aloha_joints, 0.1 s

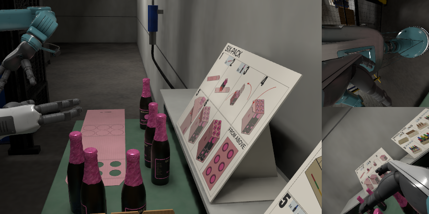R joints 3 65 -9 120 26 0 120, 506 -253 326, 39 92 -4, 92 -38 10, 96, tips 15 -12 123, 21 106 124, 4 106 125. L joints 99 50 -93 126 -49 64 44, 303 65 278, 14 -71 -69, 97 -4 24, 96, tips 15 12 123, 21 -106 124, 4 -106 125. Torso joints 310. Base. Camera 699 -887 540, 5 94 -33, 100 -5 2
[1.735, 0.866, -1.617, 2.205, -0.859, 1.120, 0.763, 1.00, 0.015, 0.012, 0.123, 0.021, -0.106, 0.124, 0.004, -0.106, 0.125, 0.049, 1.141, -0.156, 2.086, 0.452, 0.006, 2.099, 1.00, 0.015, -0.012, 0.123, 0.021, 0.106, 0.124, 0.004, 0.106, 0.125, 0.310, 0.000, 0.000, 0.000]

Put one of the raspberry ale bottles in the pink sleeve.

[1.634, 0.980, -1.500, 2.118, -0.565, 0.865, 0.810, 1.00, 0.015, 0.012, 0.123, 0.021, -0.106, 0.124, 0.004, -0.106, 0.125, 0.050, 1.139, -0.159, 2.084, 0.450, 0.007, 2.098, 1.00, 0.015, -0.012, 0.123, 0.021, 0.106, 0.124, 0.004, 0.106, 0.125, 0.311, 0.000, 0.000, 0.000]
